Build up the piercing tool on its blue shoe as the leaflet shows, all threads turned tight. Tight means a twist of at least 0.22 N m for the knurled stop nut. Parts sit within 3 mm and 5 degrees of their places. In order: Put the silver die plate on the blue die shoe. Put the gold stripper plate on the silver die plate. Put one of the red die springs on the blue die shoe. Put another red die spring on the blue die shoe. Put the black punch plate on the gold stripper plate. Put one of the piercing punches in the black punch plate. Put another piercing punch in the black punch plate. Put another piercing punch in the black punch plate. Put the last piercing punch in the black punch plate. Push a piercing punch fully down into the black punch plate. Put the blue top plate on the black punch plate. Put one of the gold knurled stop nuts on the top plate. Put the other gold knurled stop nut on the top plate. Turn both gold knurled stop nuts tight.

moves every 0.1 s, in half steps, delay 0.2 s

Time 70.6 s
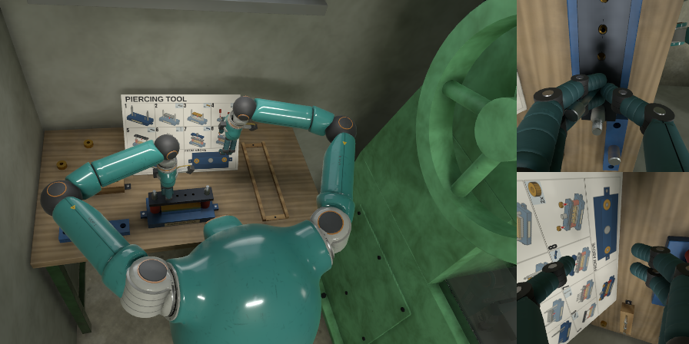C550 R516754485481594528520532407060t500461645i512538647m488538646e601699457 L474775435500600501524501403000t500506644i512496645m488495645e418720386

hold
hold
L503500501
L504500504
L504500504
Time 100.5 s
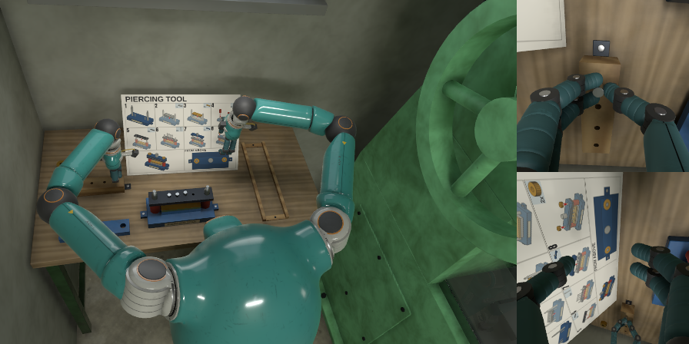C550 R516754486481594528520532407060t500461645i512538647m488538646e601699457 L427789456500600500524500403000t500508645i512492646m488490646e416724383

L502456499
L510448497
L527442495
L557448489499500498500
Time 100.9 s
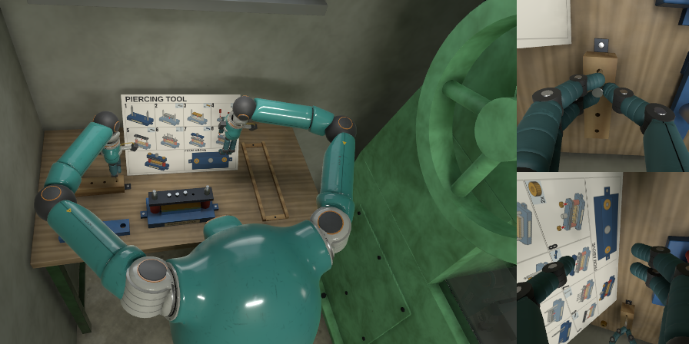C550 R516754485481594528520532407060t500461645i512538647m488538646e601699457 L428780456500600500524500403000t500508645i512494646m488489647e415721383

L585460482
L599468479
L604470479e515480517
L604470479
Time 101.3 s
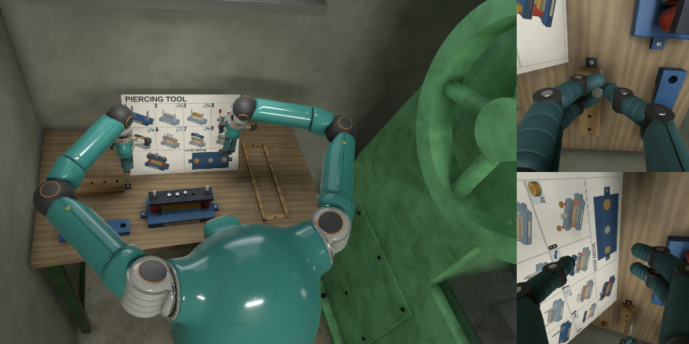C550 R516754485481594528520532407060t500461645i512538647m488538646e601699457 L441769453500600500524500403000t500508645i512494646m488489647e415716383

L602468480
L604470479
L602470480
L602470480
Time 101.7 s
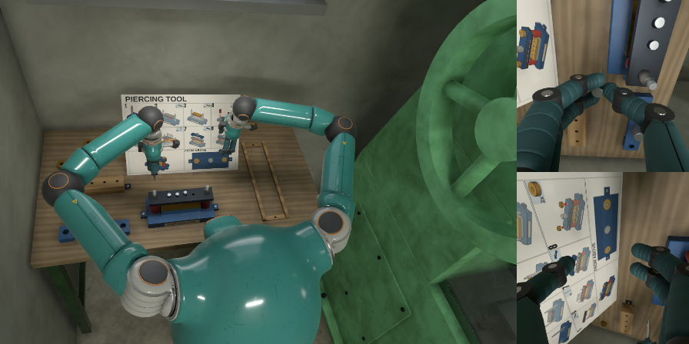C550 R516754485481594528520532407060t500461645i512538647m488538646e601699457 L464763449500600500524500403000t500508645i512494646m488489647e420712388

L599472479498500501500
L591486481
L579502483
L546520490
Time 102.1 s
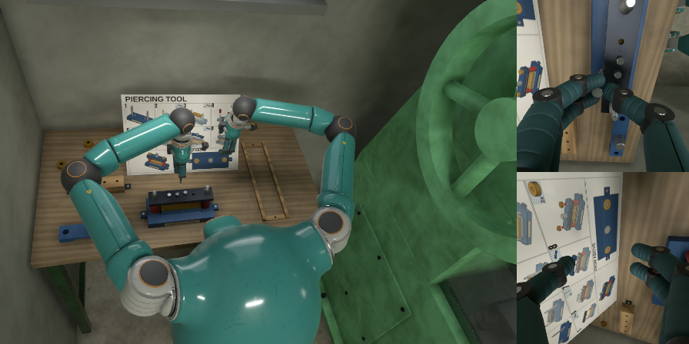C550 R516754485481594528520532407060t500461645i512538647m488538646e601699457 L486757445499600500524500403000t500508645i512494646m488489647e428709396

L514528497
L500522500
hold
hold
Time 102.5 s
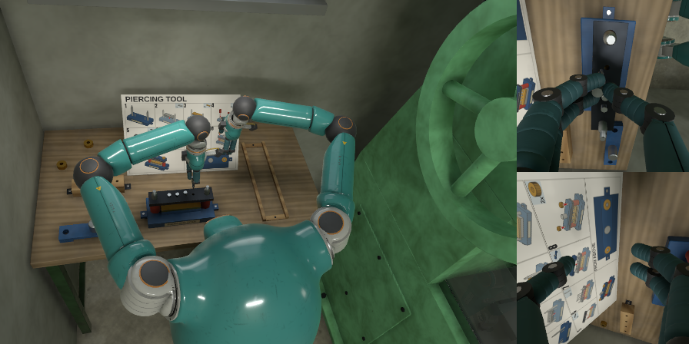C550 R516754485481594528520532407060t500461645i512538647m488538646e601699457 L494761443499600500524500403000t500508645i512494646m488489647e434711400

hold
L504504494504500504500
L507508487506500508500
L510510484507500510500
L508510485505502509500
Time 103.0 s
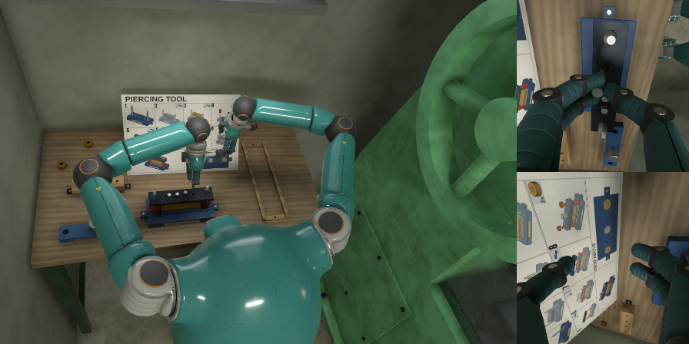C550 R516754486481594528520532407060t500461645i512538647m488538646e601699457 L494761442498600501524502403000t500508645i512494646m488489647e434711400

L503512492503502505500
L502514499501500502500e501498502
L500516500
L500516500
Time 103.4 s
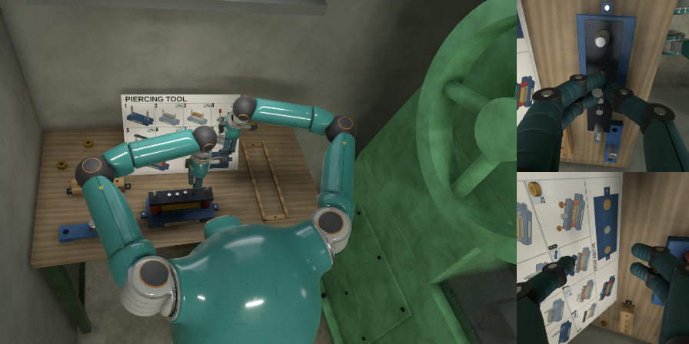C550 R516754485481594528520532407060t500461645i512538647m488538646e601699457 L496764440493600505523507403000t500508645i512494646m488489647e435711401

L500520500
L500524500
L500530500
L500532500
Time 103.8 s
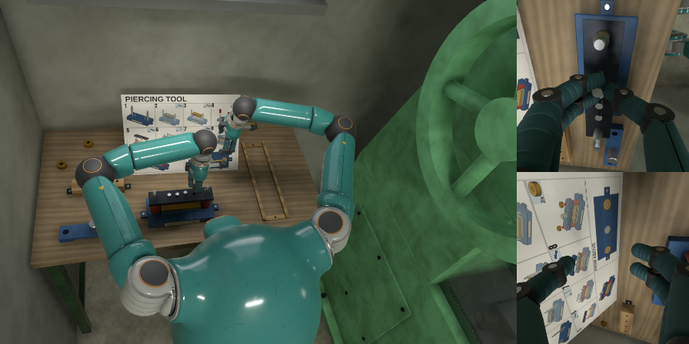C550 R516754485481594528520532407060t500461645i512538647m488538646e601699457 L496768440492600505523507403000t500508645i512494646m488489647e435712401

L500526500
L500520500
L500516500
L498514501
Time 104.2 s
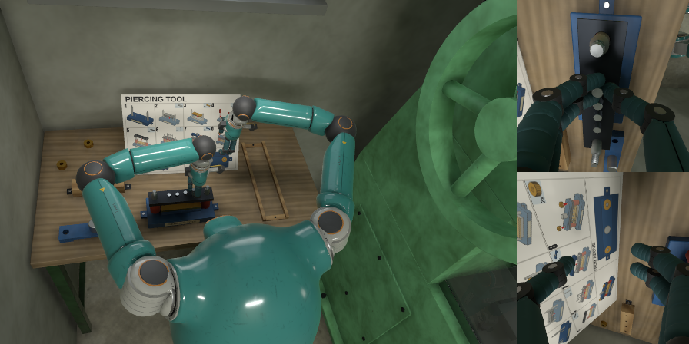C550 R516754486481594528520532407060t500461645i512538647m488538646e601699457 L496774440492600505523507403000t500508645i512494646m488489647e435716401

L500508500
L500504500
hold
hold
